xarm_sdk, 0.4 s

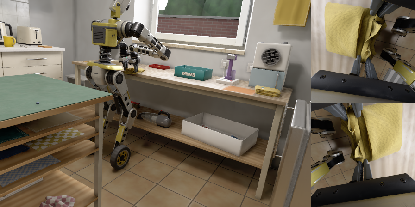R 266 -58 809, 31 1 -95, 95 5 31, 5. L 262 62 811, 30 2 -95, -95 -5 -30, 15. Base. Camera -1353 -1382 1121, 80 54 -28, 58 -81 8
right.set_servo_cartesian([266.3, -57.6, 808.7, 162.2, 0.1, 93.2])
right.set_gripper_position(38)
left.set_servo_cartesian([261.6, 62.3, 810.8, -162.3, 0.3, -86.8])
left.set_gripper_position(118)
base.move(0.0, 0.0, 0.0)

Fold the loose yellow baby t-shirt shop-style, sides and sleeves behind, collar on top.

right.set_servo_cartesian([262.0, -57.8, 808.5, 163.9, -0.1, 93.2])
right.set_gripper_position(154)
left.set_servo_cartesian([257.3, 61.6, 810.1, -164.0, 0.2, -86.8])
left.set_gripper_position(157)
base.move(-0.2, 0.0, 0.0)
